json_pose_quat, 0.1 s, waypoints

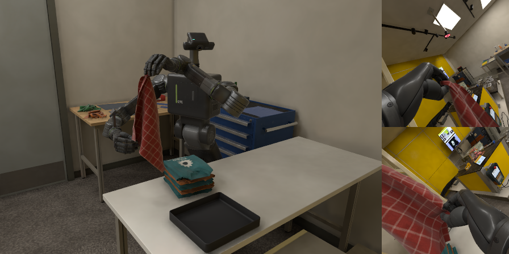R 565 66 1057, -24 97 -9, 97 24 0, 0, tips 16 42 123, 21 55 125, 3 49 125, -12 48 122, -28 50 109. L 541 128 1351, 82 2 -57, -57 -1 -82, 0, tips 16 -46 121, 21 -58 125, 4 -54 123, -13 -53 122, -28 -55 109. Base. Camera 1423 885 1482, -81 -51 -29, -54 84 2
{"right": {"position": [0.565, 0.066, 1.057], "rotation": [0.531, -0.456, -0.581, -0.416], "gripper": 0.000, "thumb": [0.016, 0.042, 0.123], "index": [0.021, 0.055, 0.125], "middle": [0.003, 0.049, 0.125], "ring": [-0.012, 0.048, 0.122], "little": [-0.028, 0.050, 0.109]}, "left": {"position": [0.541, 0.128, 1.351], "rotation": [0.330, -0.635, 0.620, -0.323], "gripper": 0.000, "thumb": [0.016, -0.046, 0.121], "index": [0.021, -0.058, 0.125], "middle": [0.004, -0.054, 0.123], "ring": [-0.013, -0.053, 0.122], "little": [-0.028, -0.055, 0.109]}, "base": [0.000, 0.000, 0.000]}

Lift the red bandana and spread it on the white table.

{"right": {"position": [0.564, 0.066, 1.058], "thumb": [0.017, 0.055, 0.118], "index": [0.020, 0.048, 0.123], "middle": [0.004, 0.046, 0.123], "ring": [-0.012, 0.047, 0.122]}, "left": {"position": [0.541, 0.127, 1.351], "rotation": [0.324, -0.637, 0.622, -0.320], "thumb": [0.018, -0.056, 0.116], "index": [0.020, -0.047, 0.121], "middle": [0.004, -0.053, 0.123]}, "base": [0.000, 0.000, 0.001]}
